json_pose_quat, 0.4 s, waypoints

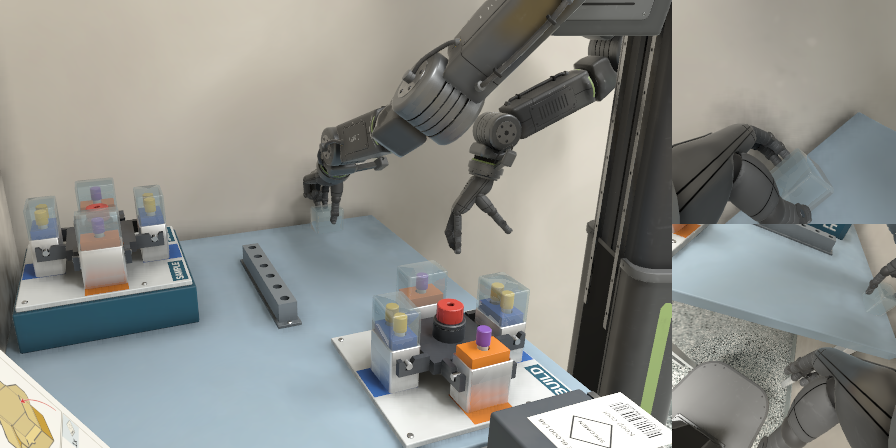R 119 -129 837, -39 22 -90, 92 1 -39, 81, tips 13 -10 103, 18 89 104, 3 90 105, -11 90 102, -24 88 86. L 409 -219 860, 5 -11 -99, -38 92 -12, 51, tips 13 -7 105, 20 -71 105, 5 -71 105, -8 -34 56, -18 -33 50. Base. Camera 383 956 1287, 1 -93 -36, -100 -1 0
{"right": {"position": [0.119, -0.129, 0.837], "rotation": [0.219, -0.701, -0.675, 0.064], "gripper": 0.081, "thumb": [0.013, -0.010, 0.103], "index": [0.018, 0.089, 0.104], "middle": [0.003, 0.090, 0.105], "ring": [-0.011, 0.090, 0.102], "little": [-0.024, 0.088, 0.086]}, "left": {"position": [0.409, -0.219, 0.860], "rotation": [0.012, -0.196, 0.979, -0.061], "gripper": 0.051, "thumb": [0.013, -0.007, 0.105], "index": [0.020, -0.071, 0.105], "middle": [0.005, -0.071, 0.105], "ring": [-0.008, -0.034, 0.056], "little": [-0.018, -0.033, 0.050]}, "base": [0.000, 0.000, 0.000]}

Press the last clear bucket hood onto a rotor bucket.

{"left": {"gripper": 0.036, "thumb": [0.013, -0.015, 0.105], "index": [0.020, -0.063, 0.105], "middle": [0.005, -0.063, 0.105], "ring": [-0.008, -0.033, 0.055]}}
